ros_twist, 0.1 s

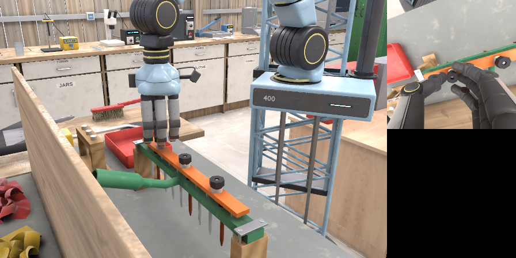R 528 -248 181, 1 0 -100, 81 58 0, 22, tips 0 -22 175, 30 9 174, 0 24 178, -30 10 175. Camera 1209 144 495, -85 -38 -36, -40 92 -1

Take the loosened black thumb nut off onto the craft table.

twist: {linear: {x: 0.003, y: 0.002, z: 0.001}, angular: {x: -0.02, y: -0.01, z: 1.77}}
gripper: {position: 0.008}
thumb: {thumb_x: 0.000, thumb_y: 0.000, thumb_z: 0.000}
index: {index_x: 0.000, index_y: 0.000, index_z: 0.000}
middle: {middle_x: 0.000, middle_y: 0.000, middle_z: 0.000}
ring: {ring_x: 0.000, ring_y: 0.000, ring_z: 0.000}
